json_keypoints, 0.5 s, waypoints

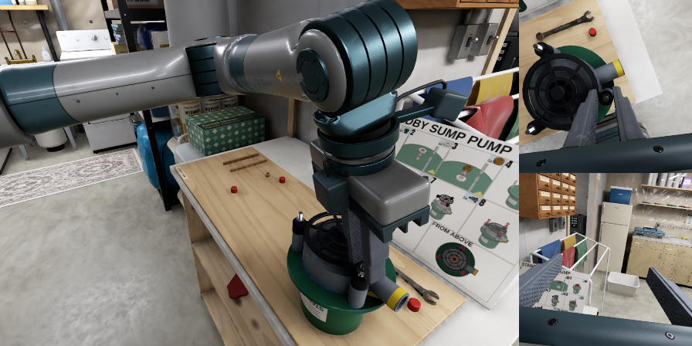R 520 -383 536, 98 18 -7, 18 -98 -3, 128. L 543 -149 210, 25 -6 -97, -23 -97 0, 23. Base. Camera 298 -293 491, 44 74 -50, 86 -52 -1
{"right": {"points": [402.3, -404.8, 544.6, 506.4, -309.9, 538.4, 533.4, -455.3, 533.5]}, "left": {"points": [513.0, -141.5, 326.4, 538.3, -169.7, 210.5, 548.1, -128.0, 210.4]}, "base": [0.0, 0.0, 0.000]}

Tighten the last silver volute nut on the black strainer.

{"right": {"points": [402.3, -404.6, 545.0, 506.2, -309.6, 538.8, 533.5, -455.0, 534.0]}, "left": {"points": [540.8, -149.7, 328.6, 545.8, -169.9, 208.5, 538.0, -127.8, 208.8]}, "base": [0.0, -0.1, -0.001]}
